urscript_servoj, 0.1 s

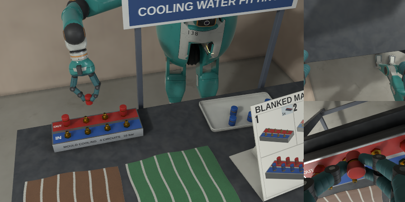R joints 44 79 -23 83 84 -83 -77, 513 -486 117, 28 9 -96, 3 99 11, 14, tips 0 -16 144, 12 14 145, -12 16 146. L joints 15 111 7 100 -69 91 -74, 373 485 266, 13 0 -99, 0 -100 0, 126, tips 0 75 145, 12 -74 147, -12 -74 147. Torso joints 480. Base. Camera 1458 -307 877, -77 4 -64, 6 100 -1
servoj([0.7716, 1.3702, -0.4055, 1.4560, 1.4692, -1.4432, -1.3364]) # right
rq_move(226) # right
set_thumb([0.000, -0.016, 0.144]) # right
set_index([0.012, 0.014, 0.145]) # right
set_middle([-0.012, 0.016, 0.146]) # right
servoj([0.2586, 1.9376, 0.1145, 1.7439, -1.2065, 1.5861, -1.2880]) # left
rq_move(0) # left
set_thumb([0.000, 0.075, 0.145]) # left
set_index([0.012, -0.074, 0.147]) # left
set_middle([-0.012, -0.074, 0.147]) # left
set_torso([0.480])
set_base([0.000, 0.000, 0.0000])

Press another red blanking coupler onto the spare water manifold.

servoj([0.8917, 1.2846, -0.4518, 1.2769, 1.4163, -1.4708, -1.3658]) # right
rq_move(254) # right
set_thumb([0.000, 0.008, 0.133]) # right
set_index([0.012, -0.006, 0.137]) # right
set_middle([-0.012, -0.009, 0.134]) # right
servoj([0.2610, 1.9322, 0.1163, 1.7437, -1.2102, 1.5909, -1.2871]) # left
